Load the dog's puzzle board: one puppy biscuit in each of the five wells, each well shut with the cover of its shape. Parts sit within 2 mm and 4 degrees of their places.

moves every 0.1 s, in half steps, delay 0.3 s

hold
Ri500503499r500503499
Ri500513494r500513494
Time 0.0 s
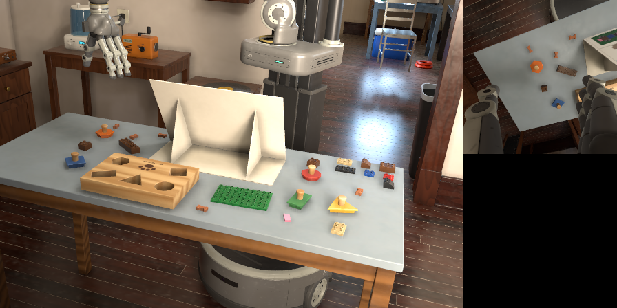C524 R398606652500600500577500437153t500408676i530590678m500590678r470590678e477491690

Ri500520490r500520490
Ri500527483r500527483
Ri500521485r500521485
Ri500513490r500513490
Ri500507494r500507494
hold
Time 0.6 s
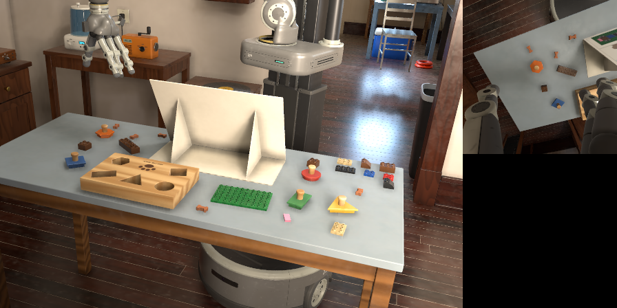C524 R398606652500600500577500437153t500407676i530615665m500590678r470615665e477491690

Rt500501500i500501499m500499500r500501499
R501502501t500509500m500491500
R501506504500498500500t500512500m500488500
R502520510500492500500t500511499m500489499
R503538520500486500500t500509499m500490499
R503558528500482500500t500507500m500489500
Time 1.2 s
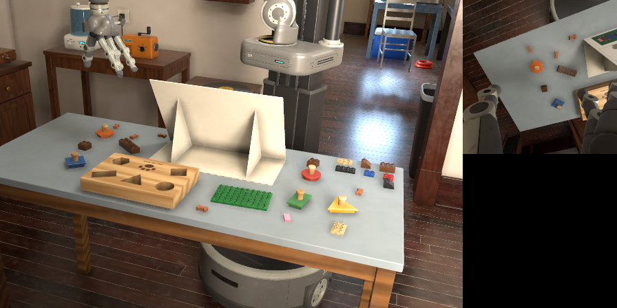C524 R398606652500600500577500437148t500413677i530625657m500584679r470625657e477491691

R505570535500478500500t500507500m500488500
R506578537500478500500t500507500m500488500
R506580537500478500500t500507500m500488500
R506582537500476500500t500508500m500488500
R506580537499476501500t500508499m500488500
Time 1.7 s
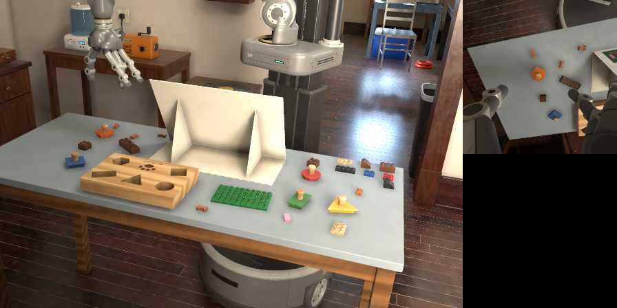C524 R399621659500600500587500450116t500426676i530625657m500565678r470625657e473495694

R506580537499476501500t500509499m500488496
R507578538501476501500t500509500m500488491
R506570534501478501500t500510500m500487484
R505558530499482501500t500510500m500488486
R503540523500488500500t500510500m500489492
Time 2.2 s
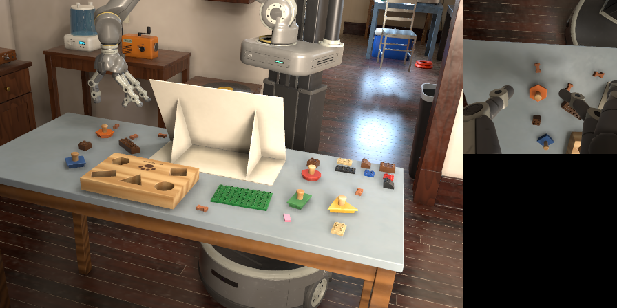C524 R401641669500600500595500469089t500436676i530625657m500548677r470625657e466506701

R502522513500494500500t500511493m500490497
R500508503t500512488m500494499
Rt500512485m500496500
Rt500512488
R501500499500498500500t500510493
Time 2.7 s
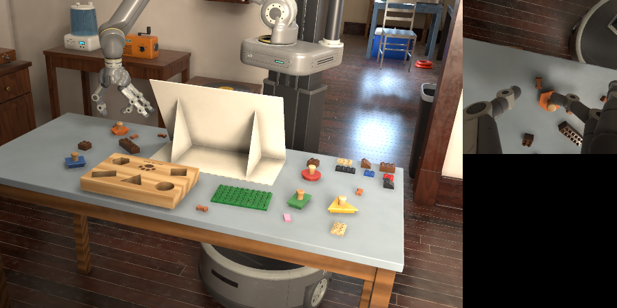C524 R402655676500600500599500484051t500453673i530625657m500527660r470625657e462514705

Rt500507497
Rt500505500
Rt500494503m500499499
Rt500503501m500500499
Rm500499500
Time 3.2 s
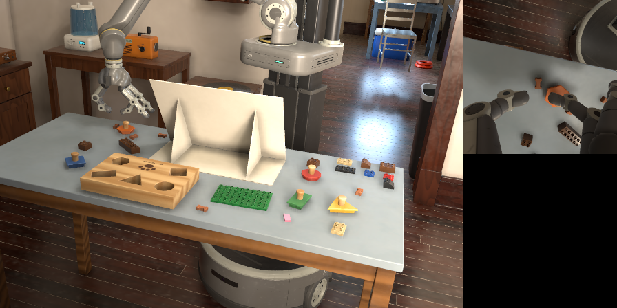C524 R402656675500600500599500485032t500469657i530625657m500525660r470625657e462514705

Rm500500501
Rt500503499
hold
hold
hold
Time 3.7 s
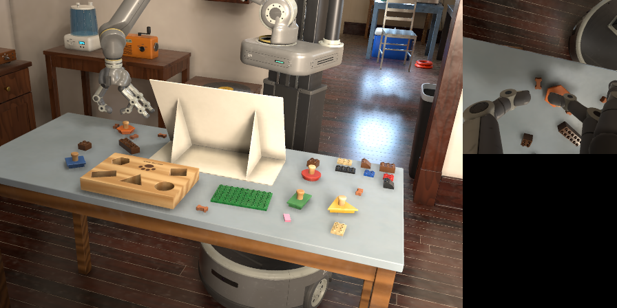C524 R402656675500600500599500485029t500473658i530625657m500524660r470625657e462514705

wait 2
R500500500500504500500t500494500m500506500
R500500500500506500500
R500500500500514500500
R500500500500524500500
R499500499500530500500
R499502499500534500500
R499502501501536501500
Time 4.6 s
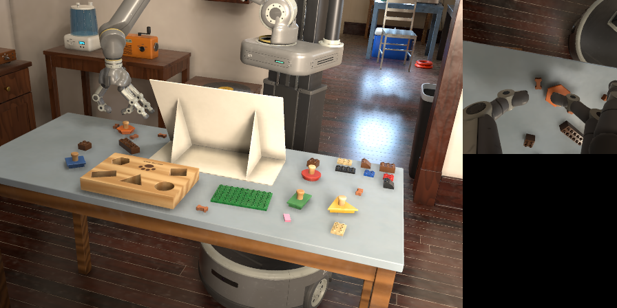C524 R402656676500600500598500478039t500468658i530625657m500530661r470625657e462514705

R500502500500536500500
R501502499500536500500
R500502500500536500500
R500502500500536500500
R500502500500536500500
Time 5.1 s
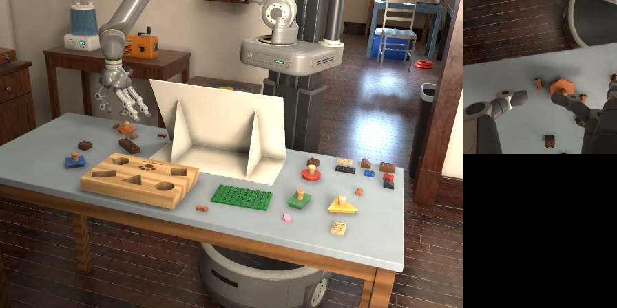C524 R402656675500600500585500448040t500467658i530625657m500530661r470625657e462513701

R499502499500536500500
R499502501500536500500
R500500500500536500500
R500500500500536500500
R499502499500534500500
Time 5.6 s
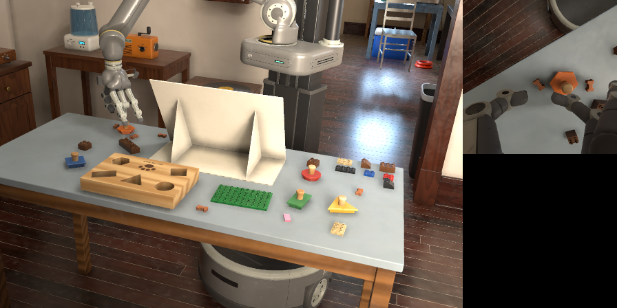C524 R401657675500600500562500421040t500467658i530625657m500530661r470625657e461512698

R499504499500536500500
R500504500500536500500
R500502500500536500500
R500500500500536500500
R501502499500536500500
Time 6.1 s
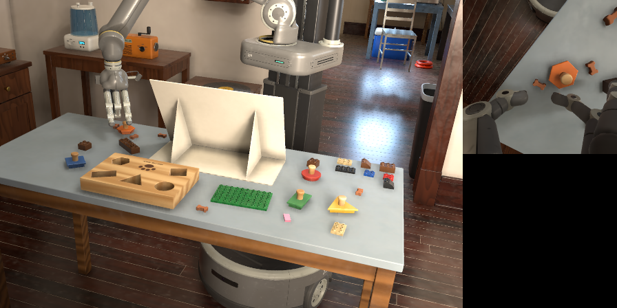C524 R401657675500600500534500406040t500467658i530625657m500530661r470625657e461512694

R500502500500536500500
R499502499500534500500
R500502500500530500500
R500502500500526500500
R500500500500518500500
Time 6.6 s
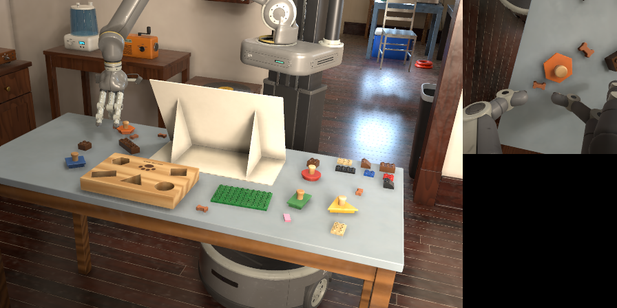C524 R401658675500600500499500400040t500467658i530625657m500530661r470625657e461512690

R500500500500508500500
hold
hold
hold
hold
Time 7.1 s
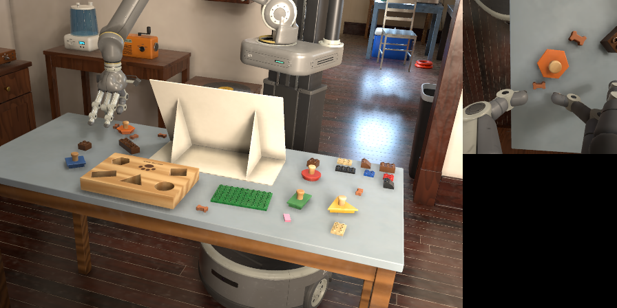C524 R401658675500600500475500403040t500467658i530625657m500530661r470625657e461512688

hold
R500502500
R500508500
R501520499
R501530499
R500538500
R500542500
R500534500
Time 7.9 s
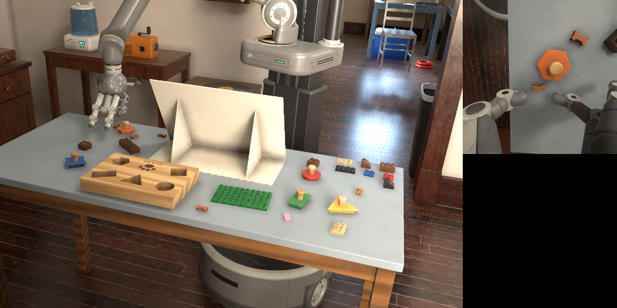C524 R401661675500600500475500403040t500467658i530625657m500530661r470625657e460513688

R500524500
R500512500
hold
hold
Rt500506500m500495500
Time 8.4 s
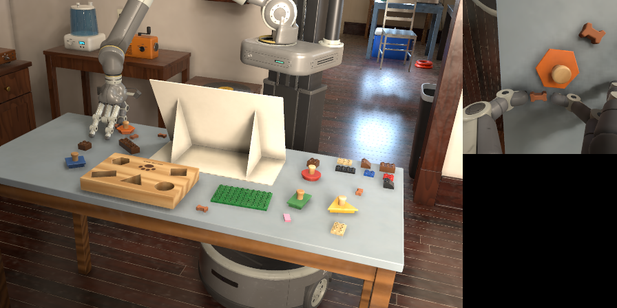C524 R401670675500600500475500403040t500467658i530625657m500530660r470625657e457520687

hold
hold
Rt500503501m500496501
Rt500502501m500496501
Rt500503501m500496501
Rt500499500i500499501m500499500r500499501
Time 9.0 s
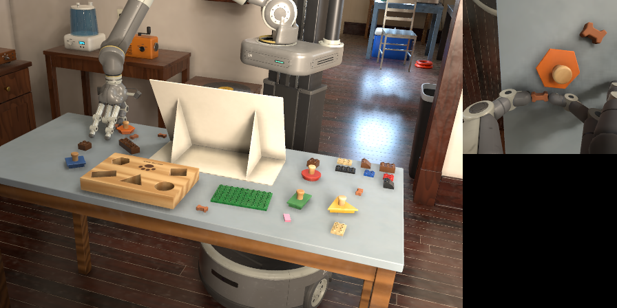C524 R401670675500600500475500403031t500472657i530625657m500526659r470625657e457520687

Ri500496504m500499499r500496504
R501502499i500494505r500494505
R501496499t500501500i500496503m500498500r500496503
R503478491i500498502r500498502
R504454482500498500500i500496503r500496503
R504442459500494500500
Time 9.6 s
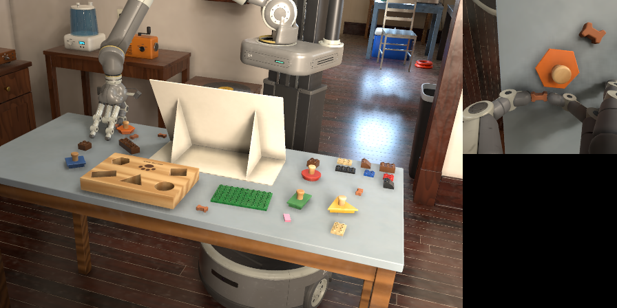C524 R401670675500600500475500403029t500472658i530620661m500523660r470620661e457520687

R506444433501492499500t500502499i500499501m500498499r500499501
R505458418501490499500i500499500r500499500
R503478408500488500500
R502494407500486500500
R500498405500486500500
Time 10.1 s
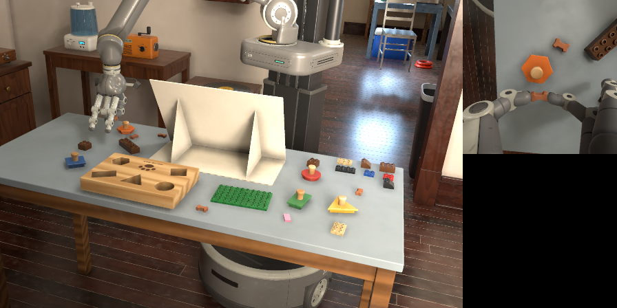C524 R402657664500600500480500402028t500472658i530617663m500523660r470617663e461512682

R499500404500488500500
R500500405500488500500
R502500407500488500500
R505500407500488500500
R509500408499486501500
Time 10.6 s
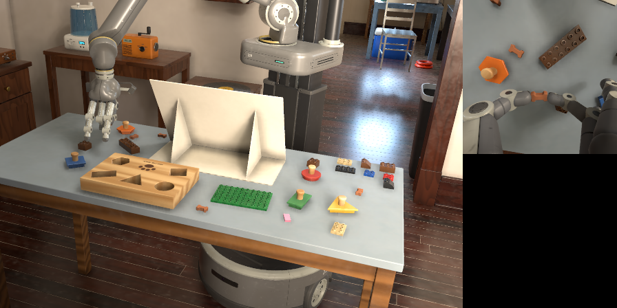C524 R402656637500600500492500400028t500472657i530615664m500523660r470615664e462513668

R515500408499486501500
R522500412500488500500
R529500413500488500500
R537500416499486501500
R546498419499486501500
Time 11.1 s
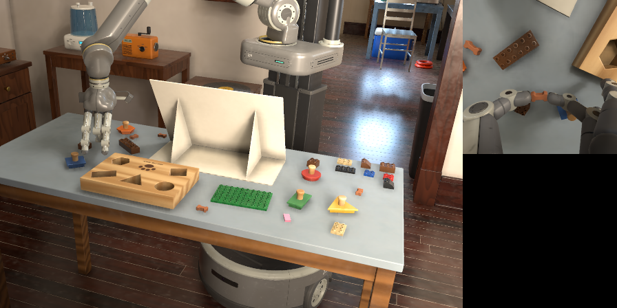C524 R404656614500600500503500400028t500472657i530615664m500523660r470615664e464519655

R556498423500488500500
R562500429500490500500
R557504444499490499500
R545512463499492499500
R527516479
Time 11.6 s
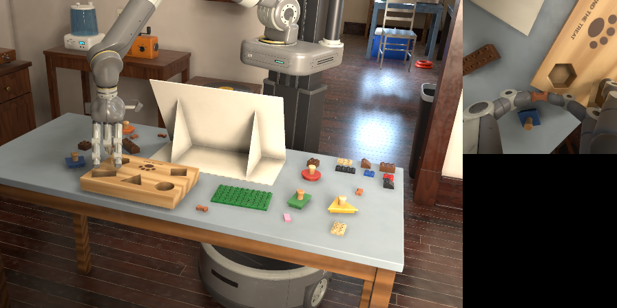C524 R417656589500600500516500401028t500472657i530615664m500523660r470615664e469521642

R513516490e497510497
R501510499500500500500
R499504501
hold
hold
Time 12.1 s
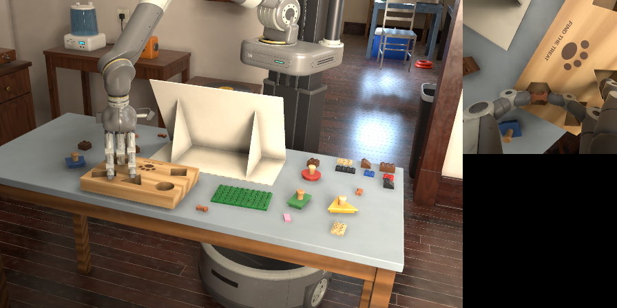C524 R426659581500600500521500402028t500472657i530615664m500523660r470615664e472522636

R501498501t500501500
Rt500499500m500499500
R500498500t500498500m500502500
Rt500497500m500503500
Rt500496500m500505500
Rt500496500i500503498m500506500r500503498
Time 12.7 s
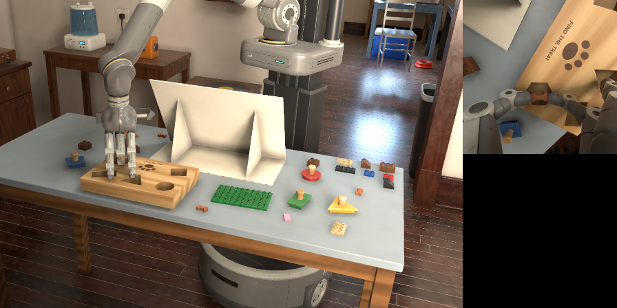C524 R426659582500600500521500402028t500472658i530615664m500523660r470616664e472522637

Ri500506496r500506496
Rt500499500i500507495r500507495
R501498499t500503500i500506495m500498499r500506495
R506494497500498500500t500508499i500501499m500491497r500500499
R518492493t500505500i500502498m500495500r500502498
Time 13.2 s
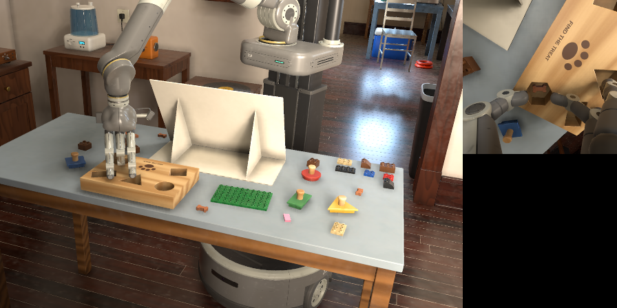C524 R426659581500600500521500402038t500468658i530617663m500529660r470617663e472522637

R541492481500494500500t500504499i500500501m500494498r500500501
R562494468500490500500t500498501i500502499m500501502r500502499
R582496460500490500500t500500499i500499500m500497500r500499501
R592498458500488500500t500506497i500497503m500488495r500496503
R594500461500486500500t500501501i500501499m500501501r500501499
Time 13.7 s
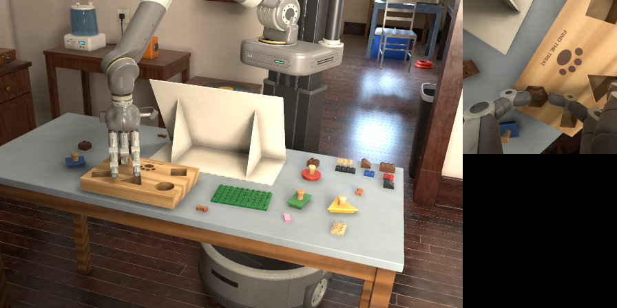C524 R430657579500600500523500403028t500473657i530624658m500524659r470625657e474520635

R593500462500488500500m500505502
R593498465500488500500t500498502
R594500467500486500500i500504496
R594500469500486500500
R594500472501488499500
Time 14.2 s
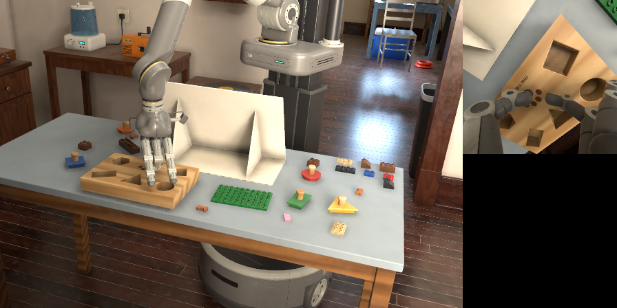C524 R455657568500600500534500406024t500474657i530622660m500521659r470624658e484514627

R596500476501488499500
R596500476500486500500
R595498478500486500500
R596500482500488500500
R596500485500488500500
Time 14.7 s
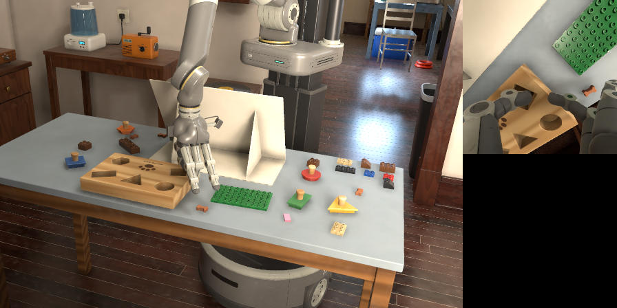C524 R481657560500600500546500411028t500474658i530622660m500524660r470625657e497510619

R595500486499486499500
R596500491499486499500
R598500492500488500500
R598498492500488500500
R596500496501488499500
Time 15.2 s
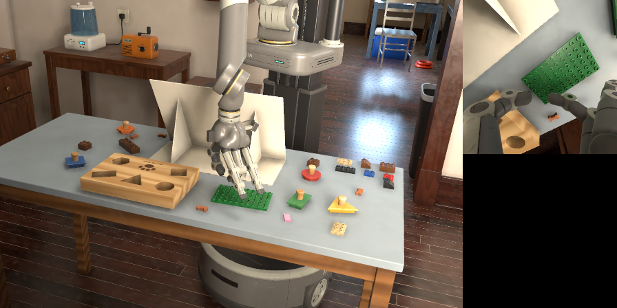C524 R508657555500600500557500418028t500474658i530622660m500524660r470625657e510508613

R596500499501488499500
R599500502500486500500
R599500505500486500500
R598500506500486500500
R596500508499488499500
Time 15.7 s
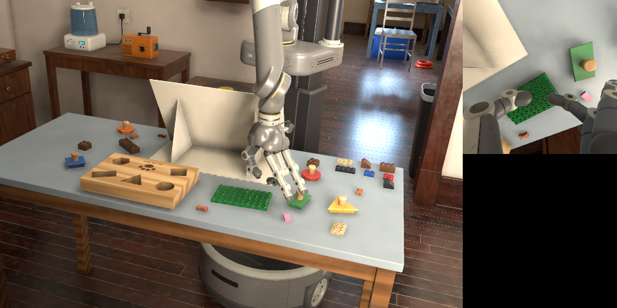C524 R535657554500600500566500425028t500474658i530622660m500524660r470625657e525506609

R598498512499488499500
R599498513500486500500
R598500515500486500500
R598500517500488500500
R598500520500488500500
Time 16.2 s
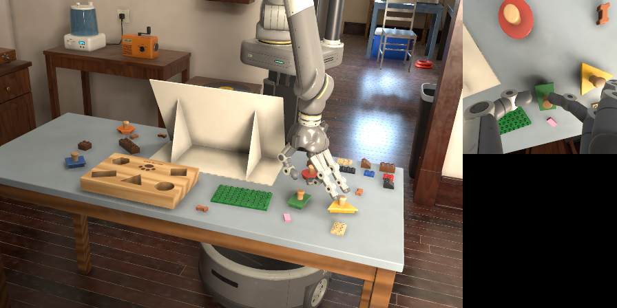C524 R562657555500600500575500434028t500474658i530622660m500524660r470625657e541506606

R601500523500486500500
R596500524501488499500
R584502523501490499500
R565504519499492499500
R541506512499494499500
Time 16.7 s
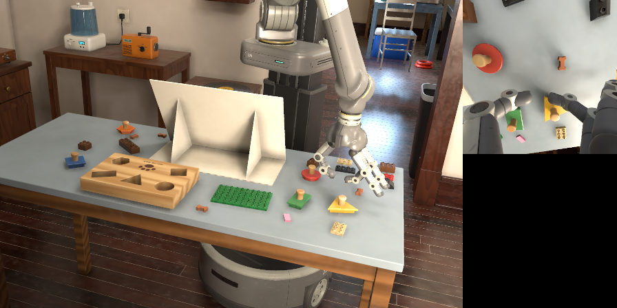C524 R587657560499600500582500443028t500474658i530622660m500524660r470625657e558507607

R518506507
hold
R500500500
hold
hold
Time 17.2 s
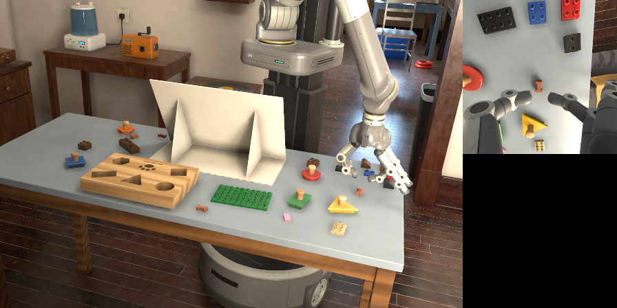C524 R605658565500600500587500450028t500474658i530622660m500524660r470625657e567509607

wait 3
R500502500500498500500
R499508499500496500500
R497520497500494500500
R497530497500492500500
R497536497500492500500
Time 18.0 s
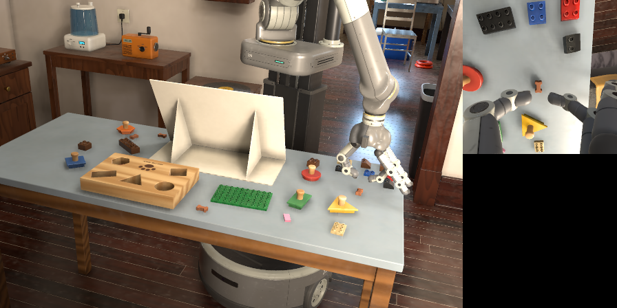C524 R605659565500600500587500451028t500474658i530622660m500524660r470625657e567509607

R499540499
R499534499
R500522500
R500510500
R499504501
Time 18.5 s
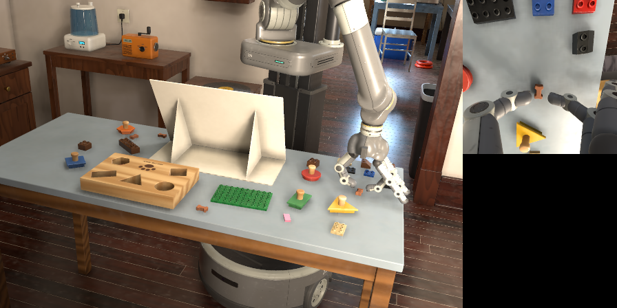C524 R605666564500600500590500456028t500474658i530622660m500524660r470625657e567515603

hold
hold
Rt500506500i500503497m500495500
hold
hold
Rt500503500m500496500
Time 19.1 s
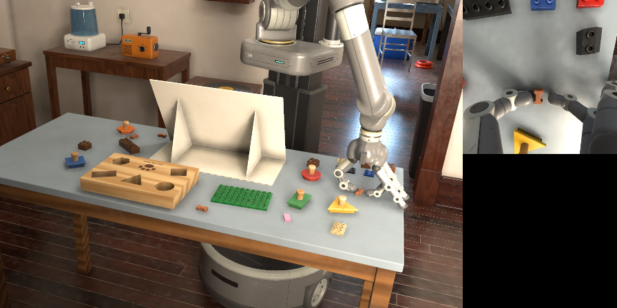C524 R605670564500600500590500456028t500474658i530622660m500524660r470625657e568518603

Rm500496501
Rt500502500m500496500
Rt500499500m500499500
Ri500502499m500499499r500497503
R497498500t500501499i500500499m500498499r500496504
R497492500t500501500i500499501
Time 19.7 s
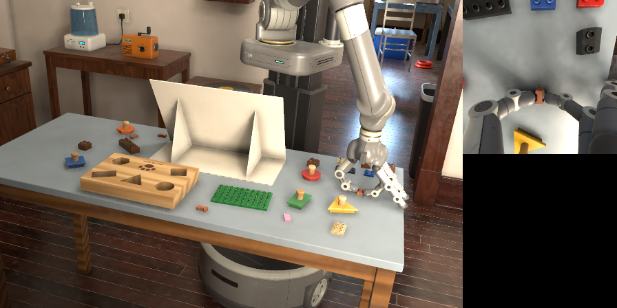C524 R605670564500600500590500456015t500479658i530621660m500518660r470625657e568518603

R489474497i500496503r500497502
R473450493500504500500i500495504r500499501
R452440486500510500500i500497502
R426446481500516500500i500498501
R411464477500518500500i500499501
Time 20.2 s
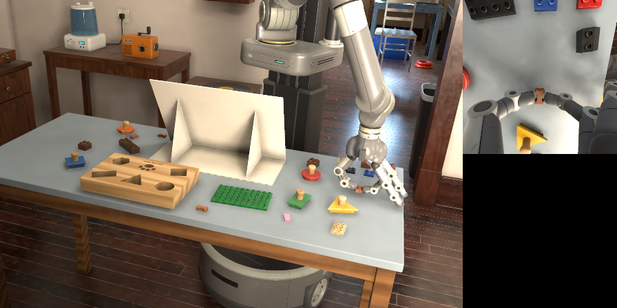C524 R603666563500600500589500455015t500479658i530619662m500517660r470618663e567516603

R404484478501520501500
R402496480503520500500
R401500481500520500500
R399500485500520500500
R401500490500520500500
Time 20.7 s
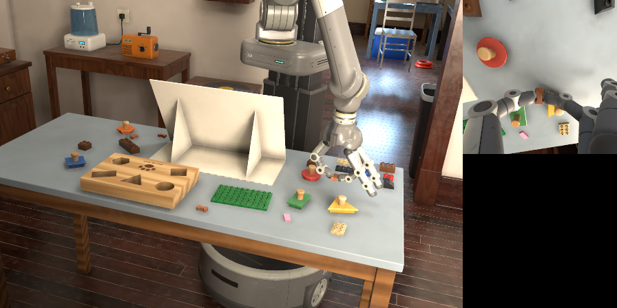C524 R584656558500600500582500443015t500479658i530616664m500517660r470620662e553506607

R401500490500520500500
R401500493501520501500
R401500495501520501500
R401500498499520501500
R401500501499518501500
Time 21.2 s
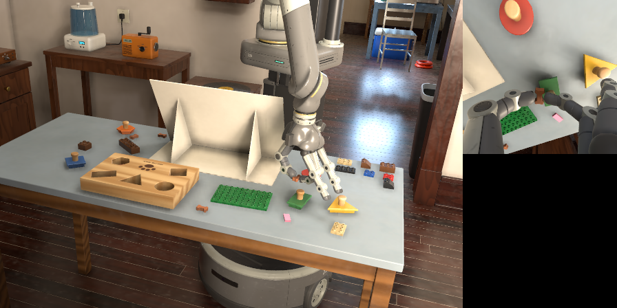C524 R556656555500600500570500428015t500479658i530616664m500517660r470620662e537505607

R401498504500516500500
R401500507500516500500
R401500509500516500500
R401500512500514500500
R401500515500512500500
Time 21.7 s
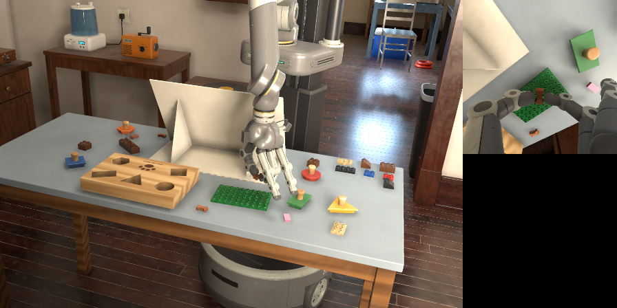C524 R526656554500600500554500416015t500479658i530616664m500517660r470620662e523505610

R401500518500512500500
R403500519500510500500
R404500524499508501500
R403500525499508501500
R407504526500506500500
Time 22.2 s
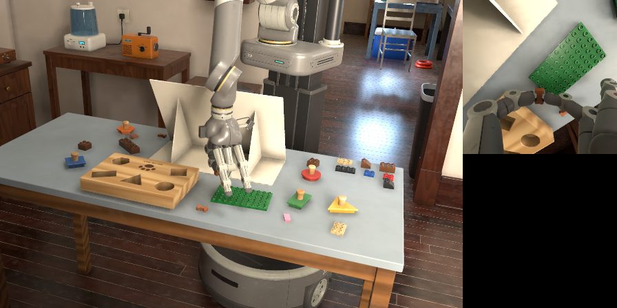C524 R498656559500600500543500410015t500479658i530616664m500517660r470620662e507507615

R420510525501504501500
R442514519
R469514512
R486510506
hold
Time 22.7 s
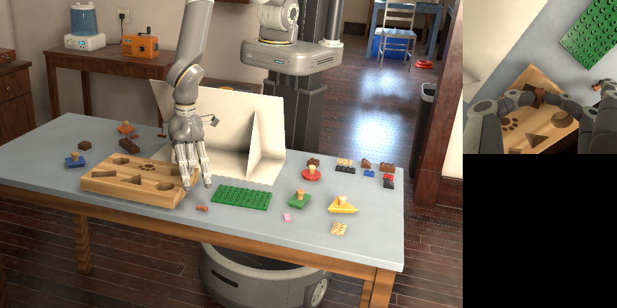C524 R474657565500600500538500408015t500479658i530616664m500517660r470620662e494509622

R500502500500500500500
hold
hold
R500498500m500499500
R500496500t500501500m500499500
Rt500498500m500502500
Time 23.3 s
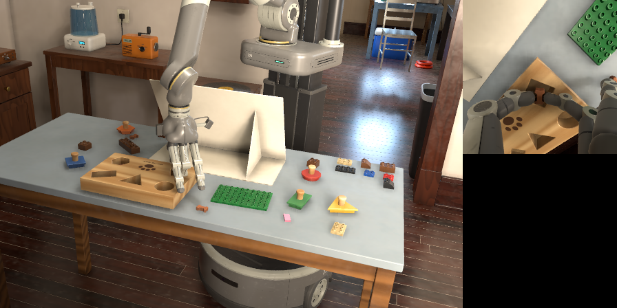C524 R471659567500600500538500408015t500479658i530616664m500517660r470620662e491512623

Rt500497500m500503500
Rt500495500m500504500
Rt500495500i500502498m500505500r500501499
Ri500505496m500504500r500503497
Ri500507494m500503500r500504496
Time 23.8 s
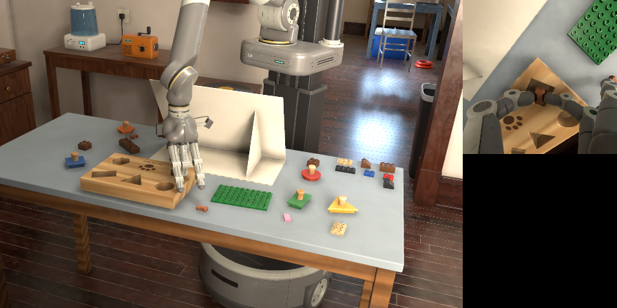C524 R471659567500600500538500408018t500478658i530616664m500519660r470620662e492511623

R500498500t500496500i500506495m500505500
R496494504t500494500m500507500
R487490513i500502498r500503497
R473490524500502500500
R457494536499504499500i500501499r500503497
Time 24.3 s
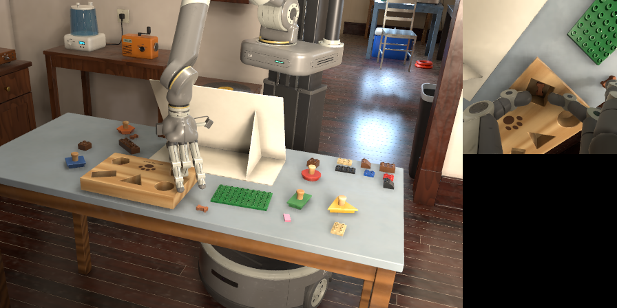C524 R471659566500600500538500408029t500473658i530622659m500525660r470619662e492511623

R441498543499508499500r500503497
R427500546501512499500
R423500545501514499500r500505496
R420500542501516499500
R417500542500518500500r500506495
